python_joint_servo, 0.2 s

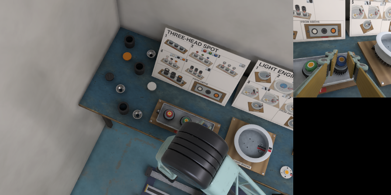R joints 10 43 140 -84 54 4, 431 -346 91, -25 -77 -58, -95 31 0, 30. Torso joints 89. Base. Camera 571 40 1412, 12 -30 -95, -92 -40 1
arm.servo_j([0.173, 0.752, 2.449, -1.471, 0.942, 0.073])
arm.gripper.move(0.030)
torso.move(0.089)
base.move(0.000, 0.000, 0.000)

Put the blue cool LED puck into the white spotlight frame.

arm.servo_j([0.175, 0.769, 2.447, -1.485, 0.939, 0.092])
arm.gripper.move(0.000)
